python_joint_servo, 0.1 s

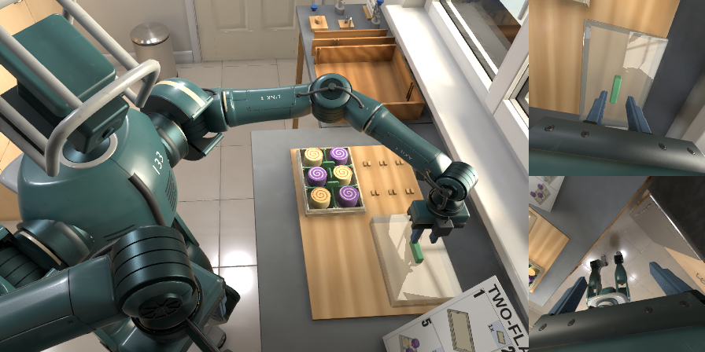R joints 152 35 -119 95 -42 99 -129, 379 -173 422, 0 0 -100, 0 -100 0, 110. L joints 100 36 -117 52 -70 79 -46, 601 358 118, 0 0 -100, 84 54 0, 34. Torso joints 426. Base. Camera 541 -261 947, -33 55 -77, 86 52 0
right.servo_j([2.650, 0.613, -2.070, 1.661, -0.729, 1.724, -2.253])
right.gripper.move(0.110)
left.servo_j([1.741, 0.636, -2.034, 0.900, -1.230, 1.380, -0.801])
left.gripper.move(0.034)
torso.move(0.426)
base.move(0.000, 0.000, 0.000)

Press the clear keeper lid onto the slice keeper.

left.servo_j([1.724, 0.622, -2.032, 0.876, -1.232, 1.366, -0.788])
